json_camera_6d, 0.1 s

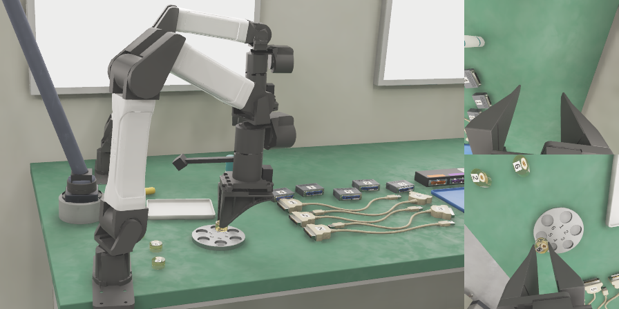R -20 130 1353, -6 96 29, -15 -30 94, 24. L 14 -77 1807, -4 95 30, -17 -30 94, 75. Camera 583, 5 -95 -29
{"right": {"position": [-0.020, 0.130, 1.353], "rotation": [-0.987, -0.017, -0.161, -0.149, -0.296, 0.944], "gripper": 0.024}, "left": {"position": [0.014, -0.077, 1.807], "rotation": [-0.984, 0.016, -0.178, -0.175, -0.300, 0.938], "gripper": 0.075}}

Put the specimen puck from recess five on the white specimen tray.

{"right": {"position": [-0.024, 0.124, 1.360], "rotation": [-0.985, -0.010, -0.171, -0.160, -0.297, 0.941], "gripper": 0.014}, "left": {"position": [0.014, -0.077, 1.807], "rotation": [-0.984, 0.016, -0.178, -0.174, -0.300, 0.938], "gripper": 0.075}}
